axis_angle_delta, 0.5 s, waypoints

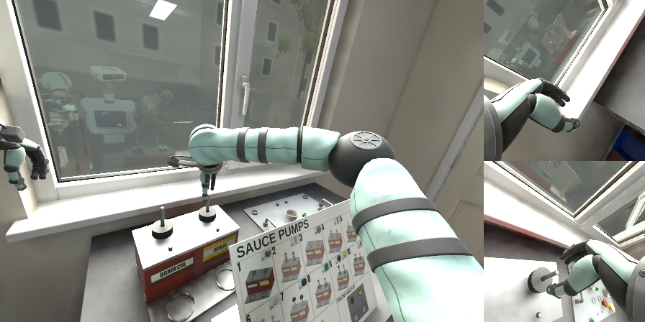R 648 -250 228, 0 0 -100, 82 -57 0, 51, tips 12 8 104, 20 70 105, 5 71 106. L 719 124 296, 0 0 -100, -96 28 0, 34, tips 13 -16 105, 20 -62 105, 5 -63 105. Base. Head -32 10. Camera 189 -50 519, 78 -53 -34, -52 -85 11

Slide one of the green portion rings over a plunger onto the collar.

right position: 0.5 4.9 4.9; rotation: 0.01 0.02 1.00 12.5; gripper: 3.5; thumb: 0.1 0.9 0.0; index: -0.1 -0.7 0.0; middle: 0.0 -0.9 0.0
left position: 0.0 0.0 0.0; gripper: 3.4; thumb: 0.0 0.0 0.0; index: 0.0 0.0 0.0; middle: 0.0 0.0 0.0
base: 0.0 0.0 0.0
head: 0.1 0.0
